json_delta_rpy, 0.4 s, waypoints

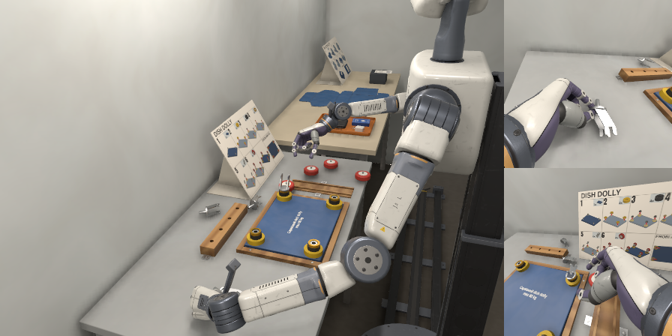R 488 -229 165, 0 70 -72, 100 0 -1, 29, tips 15 16 125, 15 77 125, 6 44 74, -10 40 66, -22 39 60. L 538 437 27, 2 -73 -68, -100 -3 0, 0, tips 16 -40 123, 21 -53 125, 7 -44 68, -10 -40 61, -21 -40 55. Base. Camera 88 1218 847, 35 -83 -44, -93 -37 -4

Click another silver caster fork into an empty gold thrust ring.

{"right": {"position": {"x": 0.1, "y": 0.1, "z": 0.1}, "thumb": {"thumb_x": 0.1, "thumb_y": -0.5, "thumb_z": 0.0}, "middle": {"middle_x": 0.0, "middle_y": 0.1, "middle_z": 0.0}, "ring": {"ring_x": 0.0, "ring_y": 0.1, "ring_z": -0.6}, "little": {"little_x": 0.2, "little_y": -0.1, "little_z": 0.0}}, "left": {"position": {"x": -0.2, "y": -2.8, "z": 16.8}, "rotation": {"roll": 0.2, "pitch": 0.1, "yaw": 0.0}, "thumb": {"thumb_x": 2.6, "thumb_y": -18.0, "thumb_z": -7.0}, "index": {"index_x": -0.9, "index_y": 18.9, "index_z": -9.1}, "middle": {"middle_x": 0.0, "middle_y": 0.0, "middle_z": -4.4}, "ring": {"ring_x": 0.0, "ring_y": -0.6, "ring_z": -2.7}, "little": {"little_x": 0.0, "little_y": -0.5, "little_z": -2.3}}}
